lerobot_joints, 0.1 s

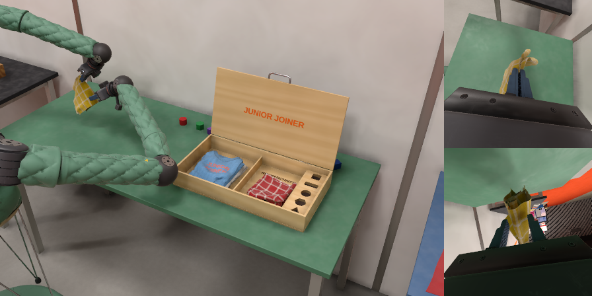R joints 63 32 -60 103 102 -55 -36, 763 81 186, -3 88 -48, -100 -3 0, 40. L joints 120 22 -121 100 99 -108 -22, 762 141 261, -2 68 -74, 100 3 0, 3. Torso joints 601. Base. Camera -533 -1412 1172, 70 43 -56, 52 -85 0
{"right_j1.pos": 62.7, "right_j2.pos": 32.4, "right_j3.pos": -60.0, "right_j4.pos": 103.4, "right_j5.pos": 102.3, "right_j6.pos": -55.0, "right_j7.pos": -36.1, "right_grip.pos": 36, "left_j1.pos": 119.8, "left_j2.pos": 21.9, "left_j3.pos": -121.1, "left_j4.pos": 99.8, "left_j5.pos": 99.0, "left_j6.pos": -108.0, "left_j7.pos": -22.4, "left_grip.pos": 2, "t1.pos": 600.8, "forward.pos": 0.0, "left.pos": 0.0, "turn_left.pos": 0.0}

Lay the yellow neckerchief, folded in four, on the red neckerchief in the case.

{"right_j1.pos": 62.7, "right_j2.pos": 32.4, "right_j3.pos": -60.0, "right_j4.pos": 103.4, "right_j5.pos": 102.3, "right_j6.pos": -55.0, "right_j7.pos": -36.1, "right_grip.pos": 36, "left_j1.pos": 119.8, "left_j2.pos": 21.9, "left_j3.pos": -121.1, "left_j4.pos": 99.8, "left_j5.pos": 99.0, "left_j6.pos": -108.0, "left_j7.pos": -22.4, "left_grip.pos": 4, "t1.pos": 600.8, "forward.pos": 0.0, "left.pos": 0.0, "turn_left.pos": 0.0}
